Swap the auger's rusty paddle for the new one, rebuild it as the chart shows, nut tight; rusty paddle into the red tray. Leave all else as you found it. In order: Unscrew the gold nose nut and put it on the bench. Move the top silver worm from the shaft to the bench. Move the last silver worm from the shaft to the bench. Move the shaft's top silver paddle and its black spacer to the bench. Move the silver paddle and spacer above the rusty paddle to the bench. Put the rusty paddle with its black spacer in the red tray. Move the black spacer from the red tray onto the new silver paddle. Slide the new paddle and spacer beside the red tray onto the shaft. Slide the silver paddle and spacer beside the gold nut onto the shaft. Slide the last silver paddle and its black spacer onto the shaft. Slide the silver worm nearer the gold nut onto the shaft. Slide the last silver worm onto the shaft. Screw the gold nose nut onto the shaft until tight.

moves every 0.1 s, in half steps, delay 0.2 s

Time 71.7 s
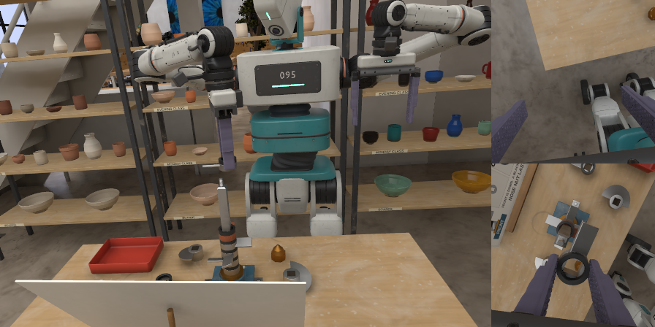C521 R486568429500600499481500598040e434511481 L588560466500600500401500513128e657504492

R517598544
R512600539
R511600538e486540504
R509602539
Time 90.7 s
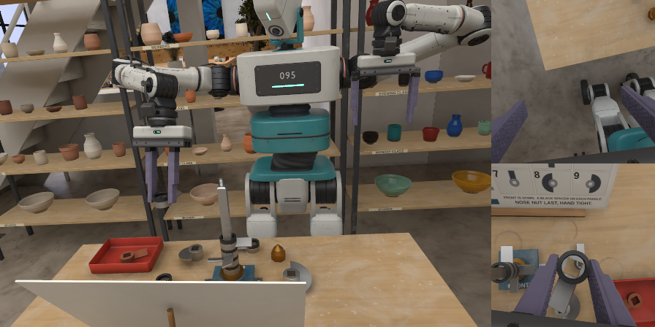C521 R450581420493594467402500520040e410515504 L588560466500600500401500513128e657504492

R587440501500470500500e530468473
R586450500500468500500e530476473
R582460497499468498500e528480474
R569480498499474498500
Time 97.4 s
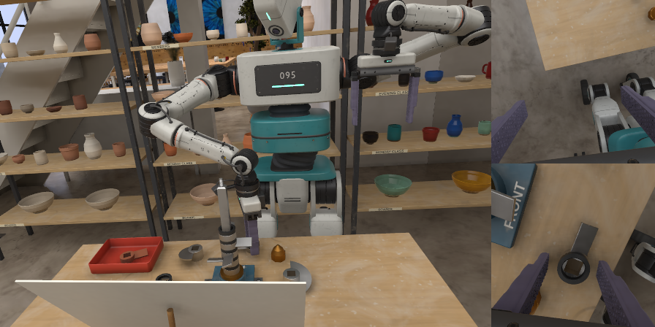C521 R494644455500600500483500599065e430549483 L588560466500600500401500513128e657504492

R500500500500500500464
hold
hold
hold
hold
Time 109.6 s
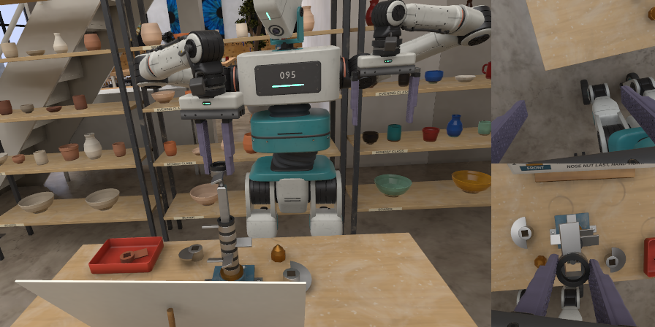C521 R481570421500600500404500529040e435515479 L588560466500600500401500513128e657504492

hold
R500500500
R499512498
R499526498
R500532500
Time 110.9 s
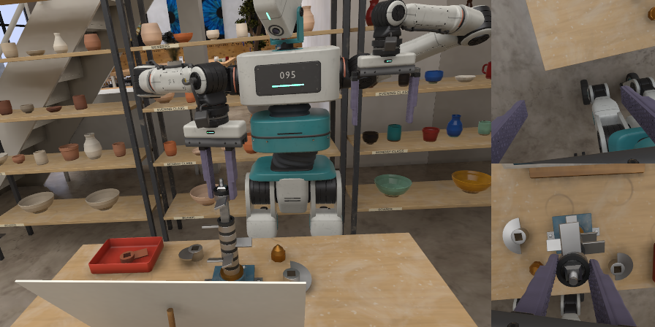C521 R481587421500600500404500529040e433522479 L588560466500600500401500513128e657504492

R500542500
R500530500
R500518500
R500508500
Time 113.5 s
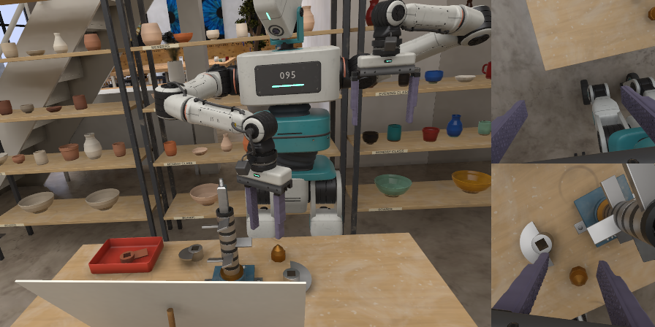C521 R507615424500600501425499566065e447534471 L588560466500600500401500513128e657504492

R541562471497512499500e562530491
R531548477497506499500
R519530484
R508512493
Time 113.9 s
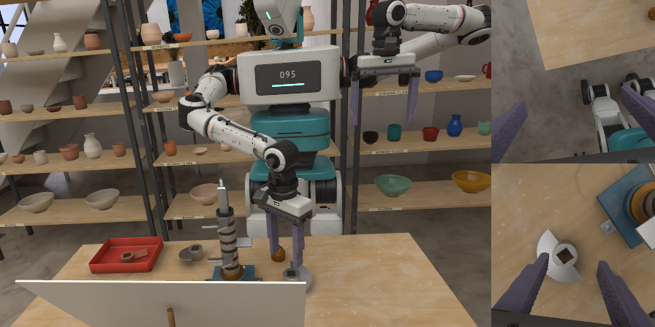C521 R516630418500600501434499575065e463543468 L588560466500600500401500513128e657503492

R501502497
hold
hold
R502512499
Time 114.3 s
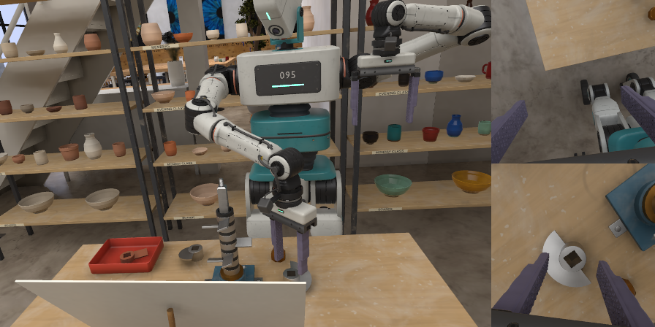C521 R518632416500600500434500575065e467546468 L588560466500600500401500513128e657504492

R502526499
R500534500
R500536500
R499530498
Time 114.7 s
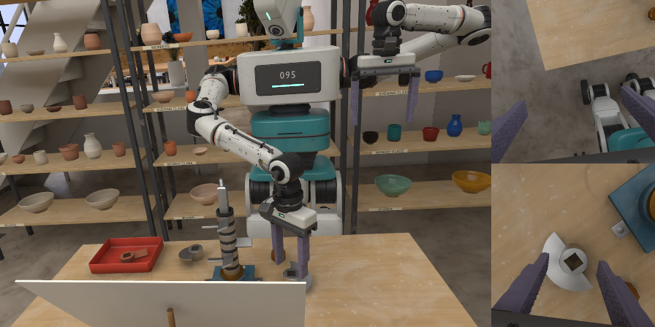C521 R518637416500600500434500575065e468548468 L588560466500600500401500513128e657504492

R500522500
R500512500
hold
hold
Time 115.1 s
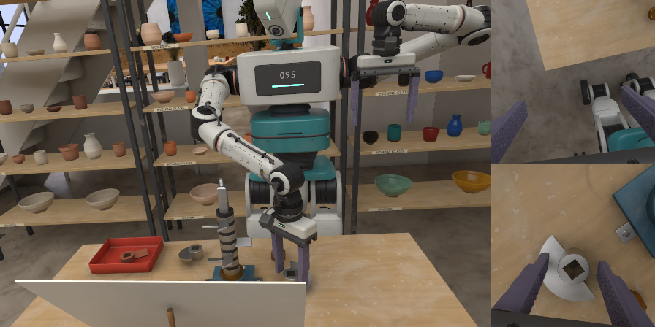C521 R518642416500600500434500575065e470551469 L588560466500600500401500513128e657504492

R500500500500500500464
hold
hold
hold
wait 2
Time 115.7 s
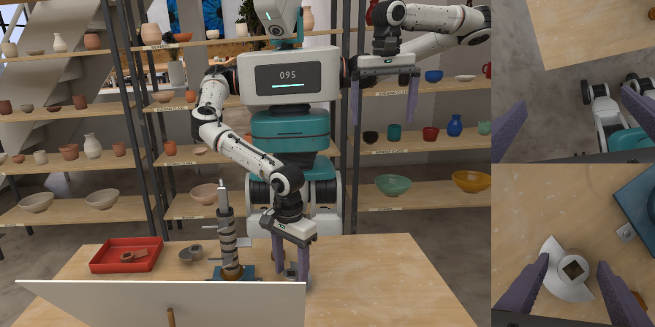C521 R518642416500600500434500575044e470551469 L588560466500600500401500513128e657504492

hold
hold
R500482500
R500462500
R495434499
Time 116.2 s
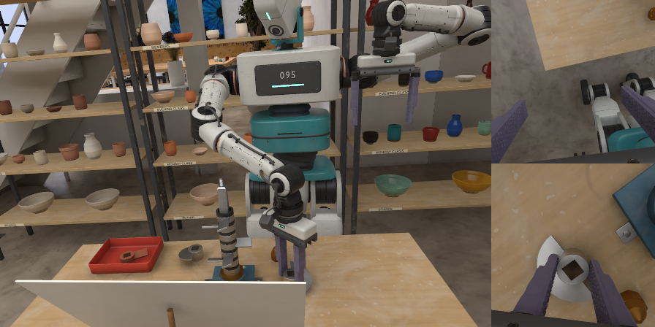C521 R518642416500600500434500575041e470551469 L588560466500600500401500513128e657504492

R487412501e466450495
R476398503e457442498
R466396506e455440499
R461396505e454444504
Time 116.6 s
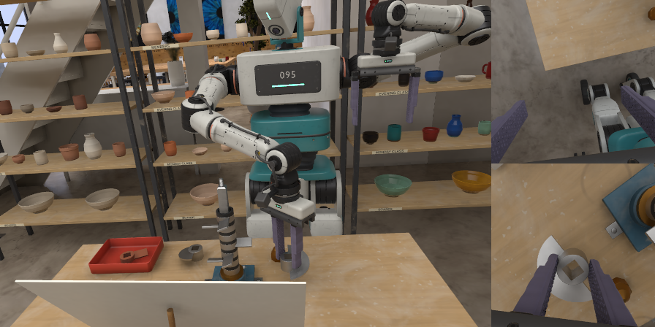C521 R516626416500600499434501575041e465544468 L588560466500600500401500513128e657504492

R459398506e459446509 Le498498501
R459396506e461442512
R459398506
R458394504
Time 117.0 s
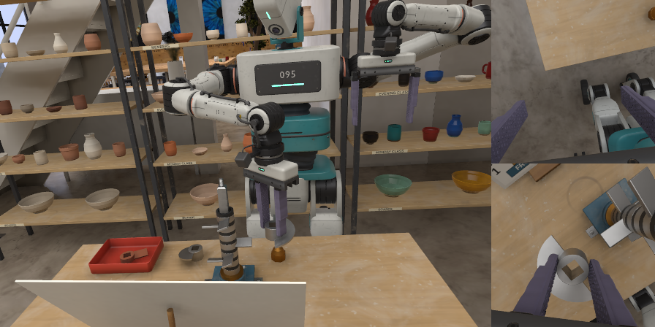C521 R508604417500600499434501575041e454532469 L588560466500600500401500513128e657503492

R458394504
R458398504
R458400504e480448517
R454410504
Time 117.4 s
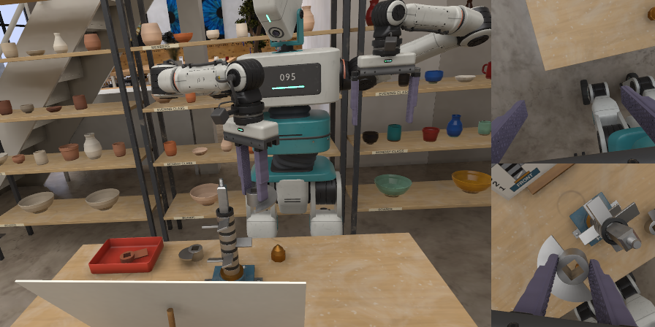C521 R498581418500600500433500575041e447521472 L588560466500600500401500513128e657504493

R448428506
R444460508
R448486506
R463508504
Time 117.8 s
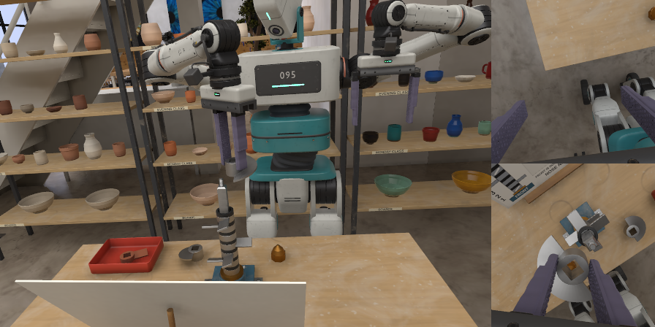C521 R486563420500600500434500575041e440512477 L588560466500600500401500513128e657503493

R481518504
R494514501
hold
hold
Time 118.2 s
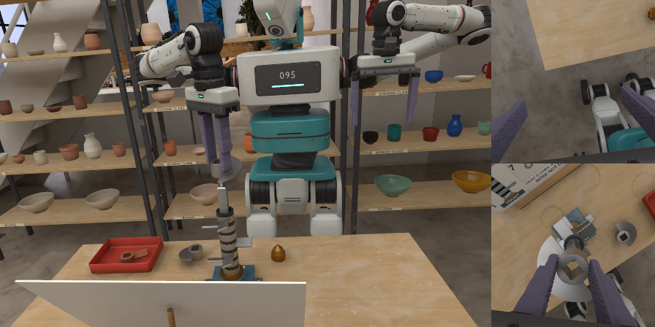C521 R481566420500600500434500575041e436514479 L588560466500600500401500513128e657503493

hold
R501510502
R501524502
R500530500
R500530500
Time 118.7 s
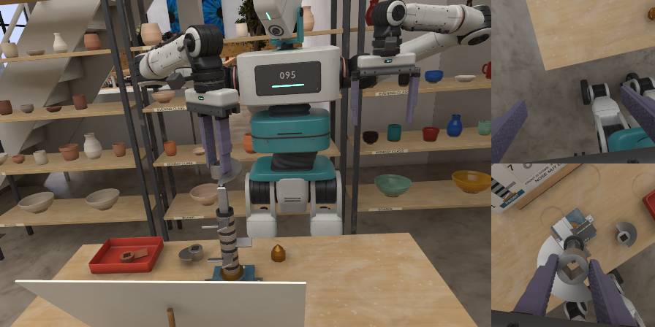C521 R481568421500600500434500575041e435515479 L588560466500600500401500513128e657503493

R501530502e496508500
R501532502e496508500
R502542499e496518498
R502550499e495524499
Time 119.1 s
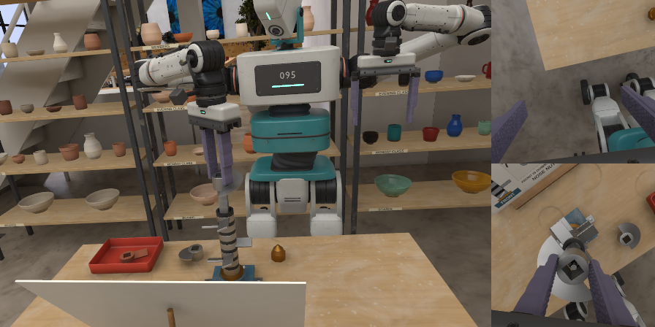C521 R481575421500600500434500575041e434518479 L588560466500600500401500513128e657503493

R502544499e494518501
R502534499
R502524499
R502516499
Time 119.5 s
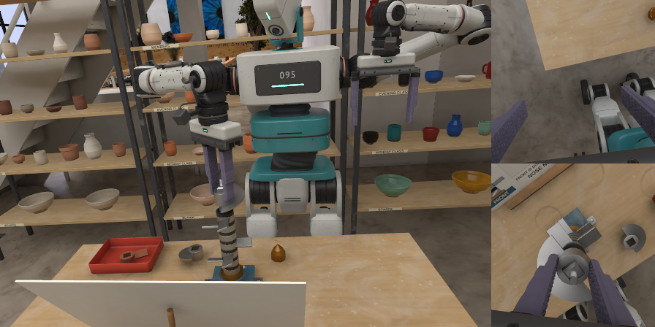C521 R481585421500600500434500575041e433522479 L588560466500600500401500513128e657503493

hold
R502500499
hold
hold
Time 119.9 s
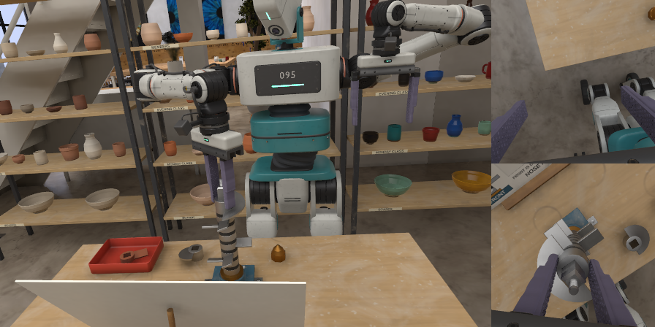C521 R481588421500600500434500575041e433523479 L588560466500600500401500513128e657503493

R502500499500500500524
hold
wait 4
R491500496
R480498486
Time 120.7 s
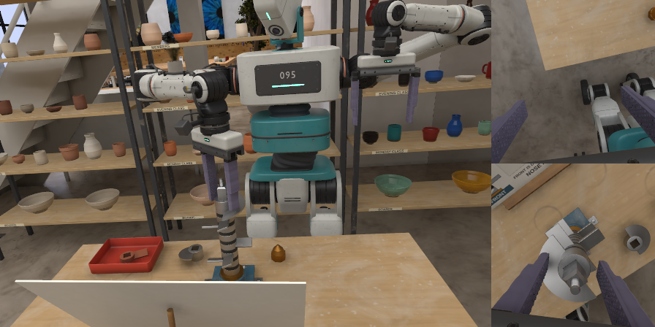C521 R481588420500600500434500575065e433523479 L588560466500600500401500513128e657503493

R463500480
R444504480
R429512491
R423524516
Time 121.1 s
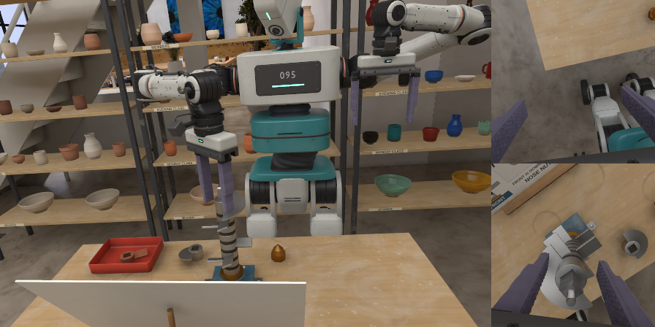C521 R476588418500600500434500575065e433524479 L588560466500600500401500513128e657503493

R423536539e438512549
R426546556
R444558562
R467574562500498500500
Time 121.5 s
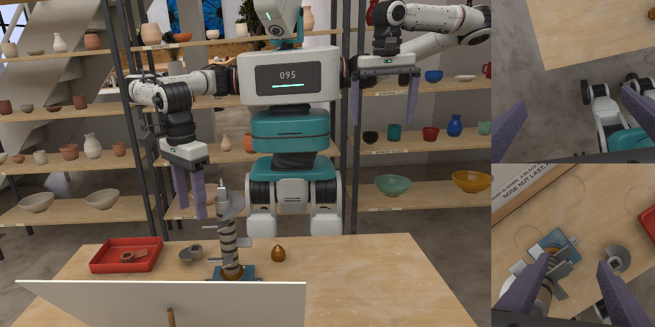C521 R458595422500600500434500575065e419527490 L588560466500600500401500513128e657504493

R485582560
R498586562
R502588562e479524531
R503586559
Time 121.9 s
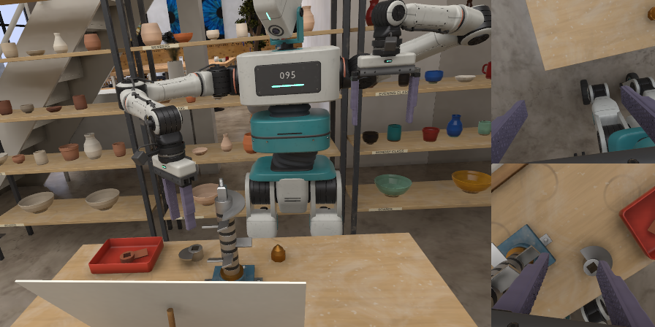C521 R452611436500600499433500574065e411535500 L588560466500600500401500513128e657504493

R503574552
R503558540
R501538525
R502516511
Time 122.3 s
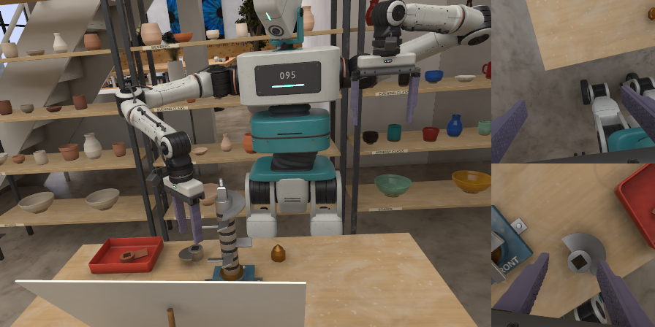C521 R452629448500600500433500574065e408540505 L588560466500600500401500513128e657504493

hold
hold
hold
R500512500
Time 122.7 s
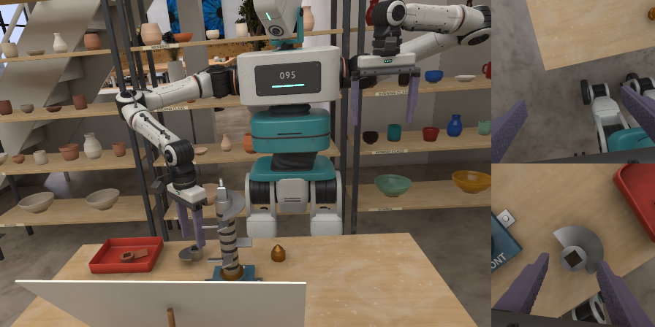C521 R453632450500600500433500574065e408540506 L588560466500600500401500513128e657504493

R500526500
R498534501
R499536498
R500530500
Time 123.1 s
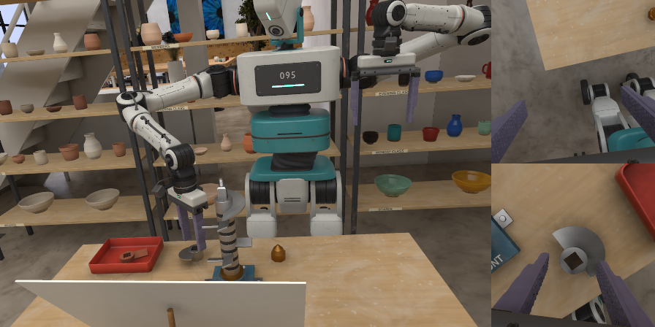C521 R453636450500600500433500574065e408542505 L588560466500600500401500513128e657504493

R500522500
R500512500
hold
hold
